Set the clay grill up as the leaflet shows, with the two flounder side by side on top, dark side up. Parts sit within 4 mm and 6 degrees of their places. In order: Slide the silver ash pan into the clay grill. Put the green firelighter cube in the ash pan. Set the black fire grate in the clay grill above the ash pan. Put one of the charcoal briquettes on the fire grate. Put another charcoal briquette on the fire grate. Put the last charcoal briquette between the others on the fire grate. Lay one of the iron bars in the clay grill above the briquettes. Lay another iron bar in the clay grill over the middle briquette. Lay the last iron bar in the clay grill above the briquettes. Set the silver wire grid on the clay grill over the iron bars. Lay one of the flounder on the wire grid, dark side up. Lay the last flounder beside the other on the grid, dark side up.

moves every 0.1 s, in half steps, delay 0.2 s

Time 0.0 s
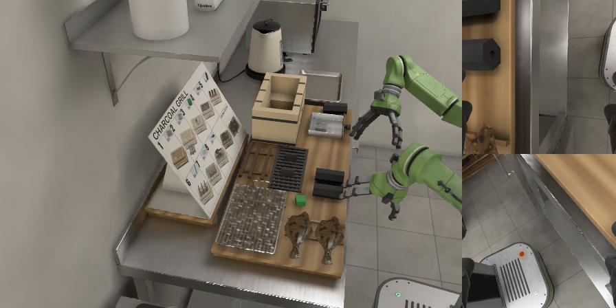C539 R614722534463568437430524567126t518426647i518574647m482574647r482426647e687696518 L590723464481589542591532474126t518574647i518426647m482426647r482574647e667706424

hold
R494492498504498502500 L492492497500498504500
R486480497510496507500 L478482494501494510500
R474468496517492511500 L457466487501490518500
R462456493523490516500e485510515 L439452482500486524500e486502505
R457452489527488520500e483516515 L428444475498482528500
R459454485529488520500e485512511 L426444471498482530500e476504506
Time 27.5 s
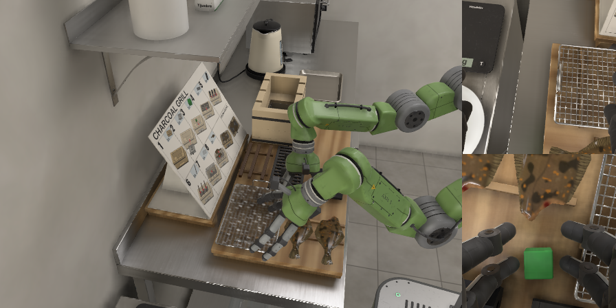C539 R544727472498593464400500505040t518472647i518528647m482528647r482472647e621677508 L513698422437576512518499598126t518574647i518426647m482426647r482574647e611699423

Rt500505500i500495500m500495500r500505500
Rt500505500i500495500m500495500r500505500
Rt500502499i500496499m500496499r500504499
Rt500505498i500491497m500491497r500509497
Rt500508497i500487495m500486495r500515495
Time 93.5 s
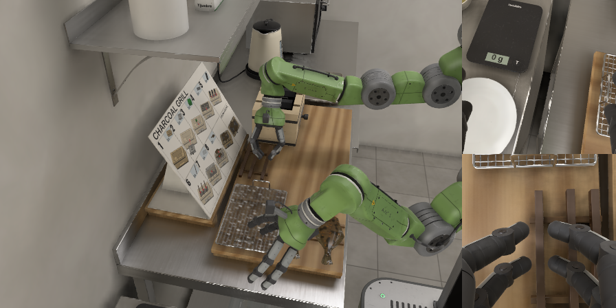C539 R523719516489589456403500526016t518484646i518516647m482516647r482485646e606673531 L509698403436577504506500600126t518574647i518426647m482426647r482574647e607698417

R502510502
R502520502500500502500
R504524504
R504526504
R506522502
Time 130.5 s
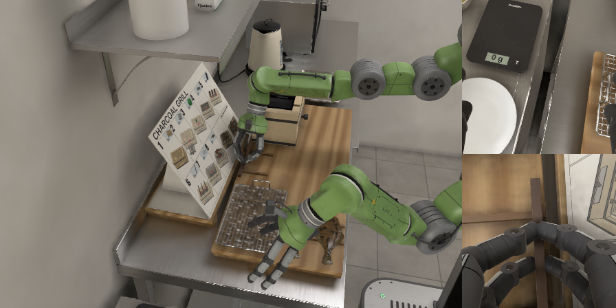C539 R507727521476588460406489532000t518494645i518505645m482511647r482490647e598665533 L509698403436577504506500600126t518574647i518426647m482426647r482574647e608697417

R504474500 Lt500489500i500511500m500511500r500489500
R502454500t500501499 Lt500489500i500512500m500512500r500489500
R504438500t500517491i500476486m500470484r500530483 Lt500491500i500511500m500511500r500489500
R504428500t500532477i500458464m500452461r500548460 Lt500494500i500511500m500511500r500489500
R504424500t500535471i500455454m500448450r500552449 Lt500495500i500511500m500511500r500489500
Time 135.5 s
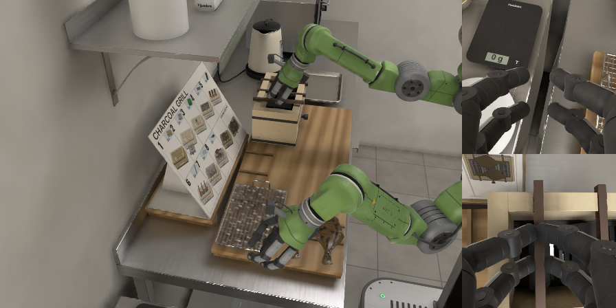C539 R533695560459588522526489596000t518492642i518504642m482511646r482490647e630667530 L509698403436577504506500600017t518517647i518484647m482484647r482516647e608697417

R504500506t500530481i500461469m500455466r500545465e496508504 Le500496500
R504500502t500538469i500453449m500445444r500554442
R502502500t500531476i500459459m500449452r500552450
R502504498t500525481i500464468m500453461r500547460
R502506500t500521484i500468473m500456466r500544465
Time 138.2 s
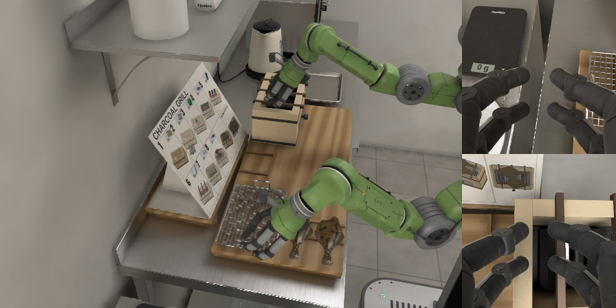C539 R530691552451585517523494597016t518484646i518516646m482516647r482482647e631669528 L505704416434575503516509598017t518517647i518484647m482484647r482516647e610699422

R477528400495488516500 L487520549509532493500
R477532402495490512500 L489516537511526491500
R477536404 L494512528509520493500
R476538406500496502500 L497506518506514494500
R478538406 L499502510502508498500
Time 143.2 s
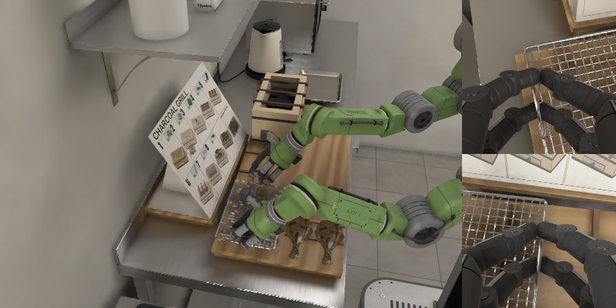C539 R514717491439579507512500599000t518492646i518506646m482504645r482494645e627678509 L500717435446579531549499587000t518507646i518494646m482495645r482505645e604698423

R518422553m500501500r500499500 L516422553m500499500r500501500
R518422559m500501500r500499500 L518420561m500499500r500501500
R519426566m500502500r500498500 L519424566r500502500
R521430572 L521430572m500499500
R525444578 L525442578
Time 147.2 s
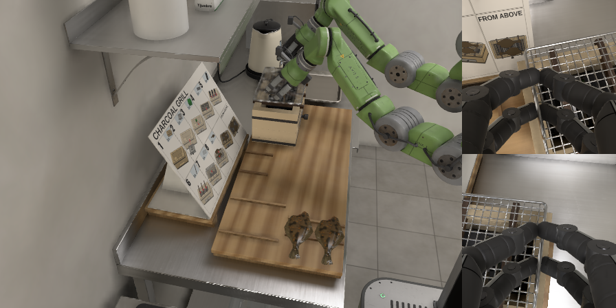C539 R546685608439579507513501599000t518493646i518506646m482506645r482493645e634670555 L531685552446579530549500587000t518507646i518494646m482494645r482506645e605671477

hold
Rm500499499
Rt500502499r500501499 Lm500501500r500499500
Rm500500499
R500506496r500500499 L500506496
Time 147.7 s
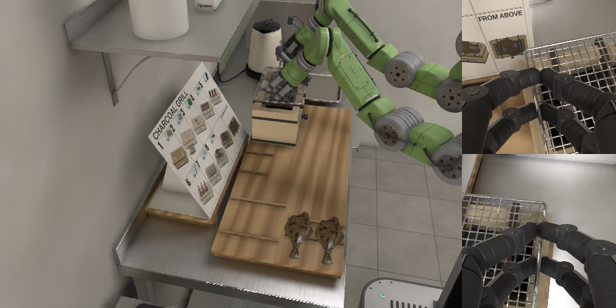C539 R546685608439579507513500599000t518493646i518506646m482505645r482493645e634670555 L531685552446579530549500587000t518507646i518494646m482494645r482506645e605671477

R500516494 L498516494r500499499
R500520494 L498520494
R500518494 L500518494
R502516496 L502516496
R502516496m500501500 L502516496
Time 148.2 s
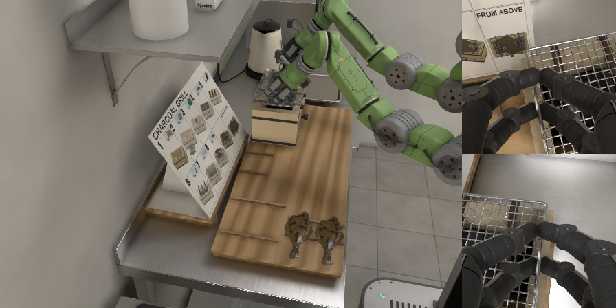C539 R546688607439579507512500599000t518493646i518506646m482506644r482493644e635671554 L530688551447579530549500587000t518507646i518494646m482493645r482506645e605673476

R502508498t500500499i500499499m500503501r500497501 Lt500500499i500501499m500498500r500502500
R502502498t500495500i500506500m500509502r500491502 L502502496t500506500i500494500m500492501r500508501
Rt500491501i500511501m500514502r500487502 Lt500511501i500489501m500486502r500514502
Rt500492501i500511501
Rm500506500 Lm500494501r500506501
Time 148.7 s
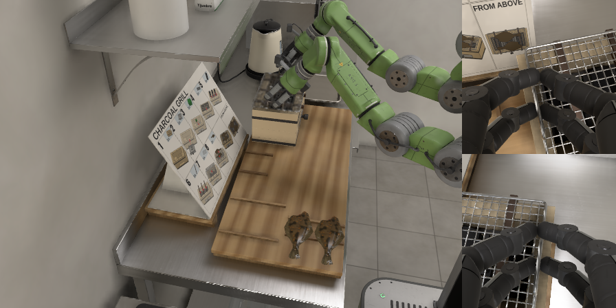C539 R546692607439579507512500599000t518491645i518507646m482509645r482490645e635673553 L530691551446579530549500587000t518508645i518493646m482491645r482509645e606675476

Ri500503500m500501500r500499500 Lt500501500m500499500r500501500
Rm500499500r500501500 Lr500499500
Rr500502500 Lt500499500m500501500
Ri500499500m500499500 Li500501500m500502500r500498500
Rt500501500m500499500
Rm500499500r500501500
Rm500499500r500501500 Lr500499500
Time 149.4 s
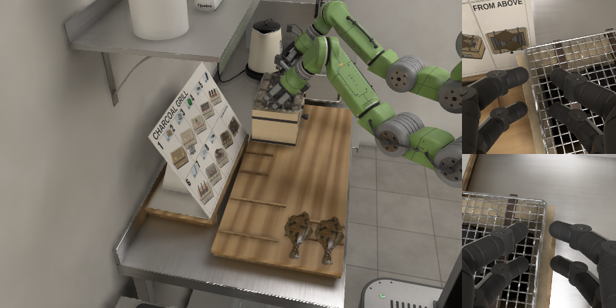C539 R546692607439579507513501599018t518483646i518517647m482518646r482482646e635673553 L530692551446579530549500587018t518517647i518483647m482482647r482518647e606675476

R502496494m500499500 Lm500501500
R503496492m500498500r500501500 Lt500499500r500499500
Rm500499500r500501500
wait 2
R500482498 L502482498
R500466494 L502466496
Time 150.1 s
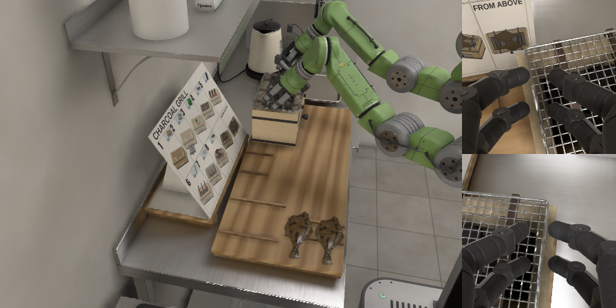C539 R546692607439579507513500599016t518484646i518516647m482516646r482484646e635673553 L530692551446579530549500587016t518516647i518484647m482483647r482516646e606675476

R501454482502498500500 L499456482
R503452464506496498500t500497500i500503500m500503500r500497500 L497456462502498500500
R499464434508490499500t500491500i500509500m500509500r500491500 L495470431502496502500
R496484408510486497500t500486500i500514500m500514500r500486500 L494486407502494502500
R497494394512484497500t500484500i500517500m500517500r500483500 L491496395502492502500
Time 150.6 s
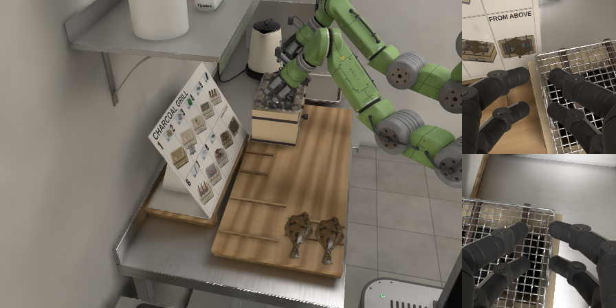C539 R545682602439579508510498599020t518482646i518518647m482518646r482482646e635670552 L530683546446578530548499588016t518516647i518484647m482484647r482516646e605672475

R498496390514482499500t500484500i500517500m500517500r500483500 L490500391502492502500
R498498392514482499500t500489500 L490504391502492502500
R495498393512482499500 L490504391502492502500
R495500393512482499500 L489504393500492502500
R497502394512480499500 L489504393500492502500
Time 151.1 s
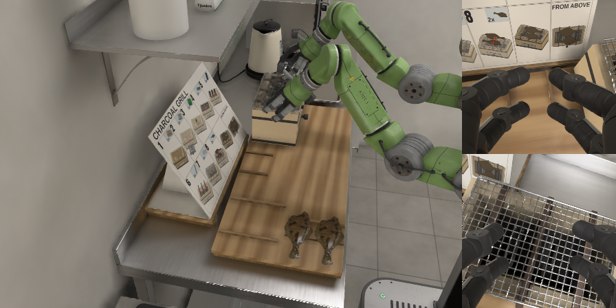C539 R545681577439579509496486599061t518461647i518538647m482538647r482462647e639674538 L527682521442577529543498590016t518516647i518484647m482484647r482516646e608680460

R498504392510478499500 L490502391500490502500
R497508394508478497500 L490502391500490502500
R495514393508476495500 L490502391500492502500
R495516395509474493500 L489504393500492502500
R497520396507474492500 L489502393500490500500
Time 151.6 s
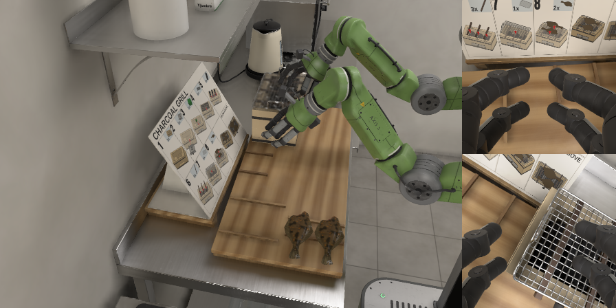C539 R543682548439579506478476595065t518459647i518540647m482540646r482460646e643677528 L524683492439575525536498593016t518516647i518484647m482484647r482516646e612686445

R497522398505474490500 L491502393500490500500
R497526400505472488500 L491502395498492500500
R495528399505470486500 L491502395498492500500
R495532399505470484500 L489502393498490500500
R497534402505470482500 L489502393500490500500
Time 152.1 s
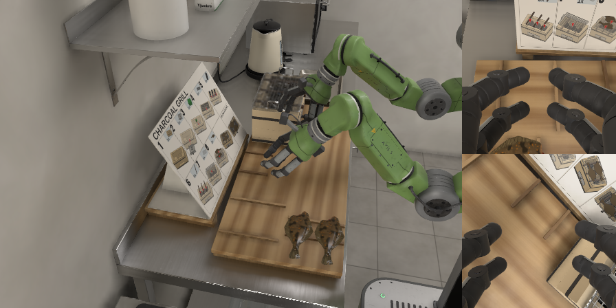C539 R542689517446584497451472583065t518459647i518540647m482540646r482460646e642677521 L521684460436574520528498596016t518516647i518484647m482484647r482516646e616689434

R497536402505470480500 L491502395500490500500
R495538403507470480500 L491502395498490500500
R495540405507472480500 L489502395498490500500
R497540406507472480500 L489502393498490500500
R497542406508472478500 L491500393498490498500
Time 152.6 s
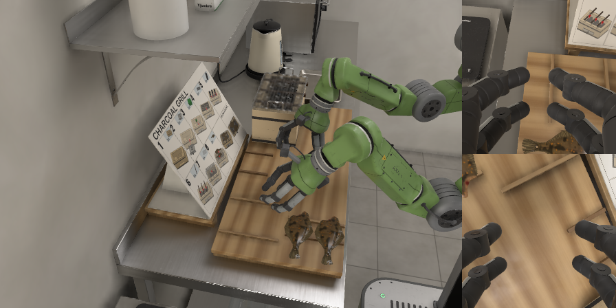C539 R541699492462592490428477566065t518459647i518540647m482540646r482460646e633673514 L518685433435575515521498598016t518516647i518484647m482484647r482516646e617688426

R496542408508472478500 L491500395498490498500
R496542410510472479500 L491500397498490500500
R496544410512474479500 L491502399496492500500
R496540416511476481500 L492500407496492498500
R497534426509480485500 L494500417498492498500
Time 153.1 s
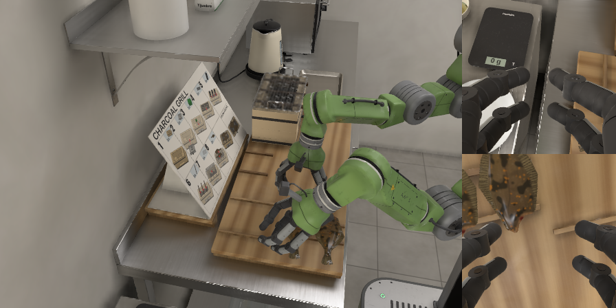C539 R540712464487599493409491541065t518459647i518540647m482540646r482460646e619666501 L514686401435576508511499599016t518516647i518484647m482484647r482516646e613686417

R500526444507486488500 L498500438498492500500
R501516464504490494500 L501498460
R503506484502494498500 L501496482
hold
hold
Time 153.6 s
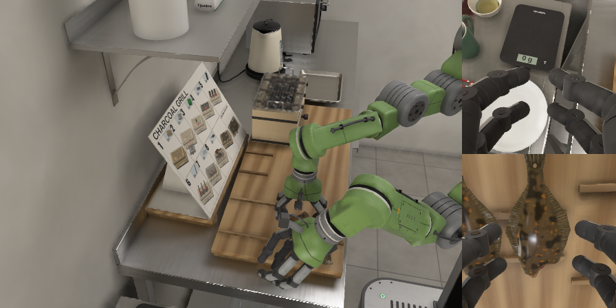C539 R539720448500600500404500526065t518459647i518540647m482540646r482460646e607657487 L513687383436576504506500600016t518516647i518484647m482484647r482516646e610683410

hold
hold
hold
R502498502 L504498502
R502500504
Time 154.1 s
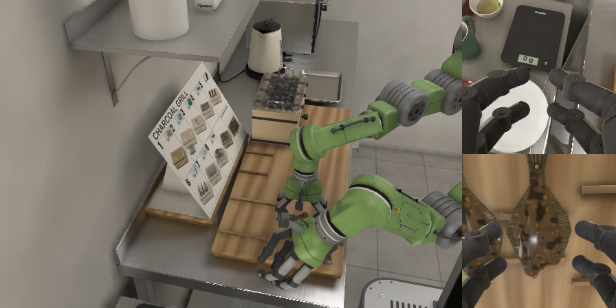C539 R539720448500600500404500526065t518459647i518540647m482540646r482460646e607657486 L513686383436576504506500600016t518516647i518484647m482484647r482516646e609683410

hold
hold
hold
hold
R504508502
R506518504e498518500 Le498498500
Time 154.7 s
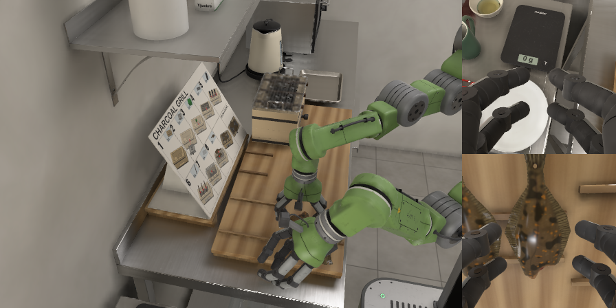C539 R539720448500600500404500526065t518459647i518540647m482540646r482460646e607657486 L513686383436576504506500600016t518516647i518484647m482484647r482516646e609683410

R506526504e498528500 Le498496500
R506528502e498524500 Le498496500
R504522502500502500500
R504516502
R504508502
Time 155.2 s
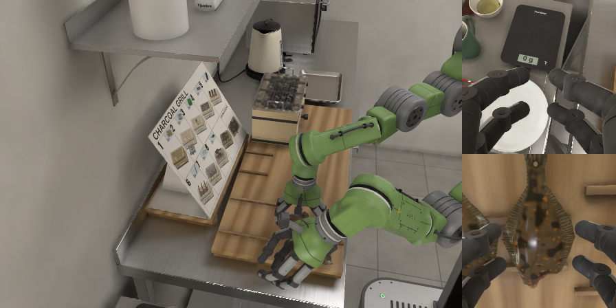C539 R539725448500600500404500526065t518459647i518540647m482540646r482460646e607662487 L513686383436576504506500600016t518516647i518484647m482484647r482516646e610682410

R504504502
L504498502
Rt500503500i500497500m500497500r500503500
Rt500509500i500492500m500492500r500508500
Rt500512500i500488500m500488500r500512500
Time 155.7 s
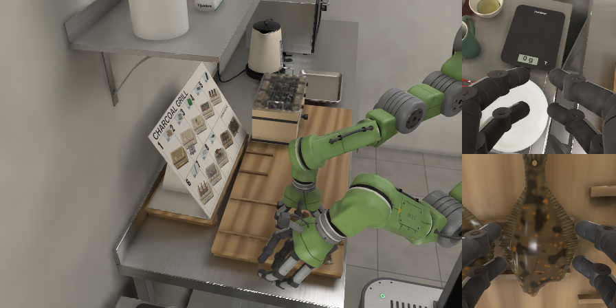C539 R539728448500600500404500527066t518459647i518541647m482540646r482460646e607663487 L513686383436576504506500600016t518516647i518484647m482484647r482516646e610682410

Rt500501500i500498499m500499500r500501500
Rt500505499i500491498m500492499r500509499
Rt500507499i500488498m500488498r500512498
Rt500509499i500487498m500487498r500514498
Rt500508498i500486497m500486497r500516497
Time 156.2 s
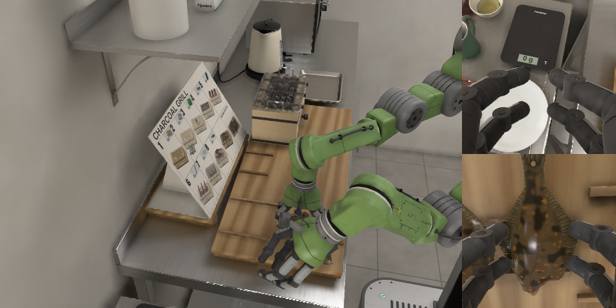C539 R539727448500600500404500527053t518466646i518535646m482534647r482464647e607662487 L513686383436576504506500600016t518516647i518484647m482484647r482516646e610682410

Rt500509498i500485497m500484497r500518497
Rt500509498i500484497
Rm500484496
R504500502e498490500 Le504490500
R504486502e500486500
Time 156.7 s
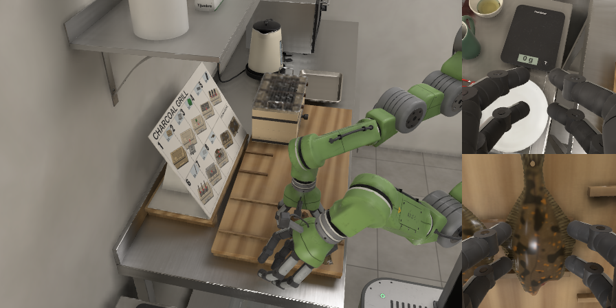C539 R539728448500600500404500527048t519469646i518533646m482533647r482465647e607662487 L513686383436576504506500600016t518516647i518484647m482484647r482516646e610682410

R504470504e502492502
R507452521e503502512
R507444541e504502522
R509444567
R512448589
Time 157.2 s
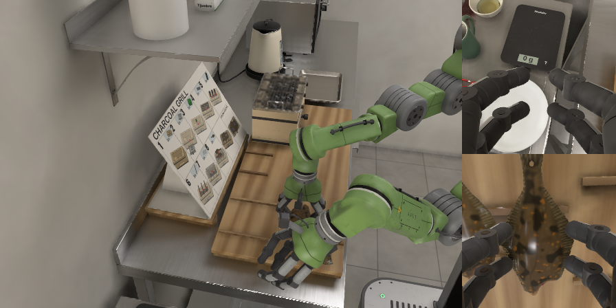C539 R540720451500600500404500527047t519469646i518532646m482532646r482466647e608661488 L513687383436576504506500600016t518516647i518484647m482484647r482516646e611681410

R513452599
R511452603500500498500
R511452603
R513452603
R513454603
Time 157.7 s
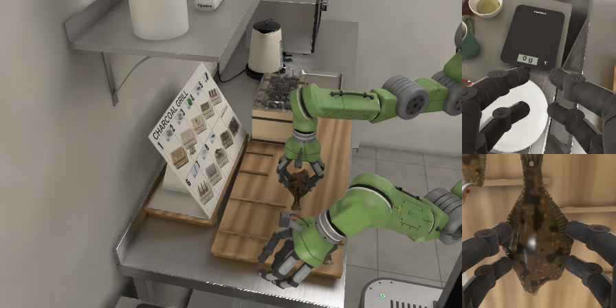C539 R542707475499600499404500527047t519469646i518532646m482532646r482466647e613661500 L513686384436576504506500600016t518516647i518484647m482484647r482516646e611681410

R513454603
R513454605
R513454605e505482542
R513456605e503480542 Le498504500
R513460605e503476542 Le498504500
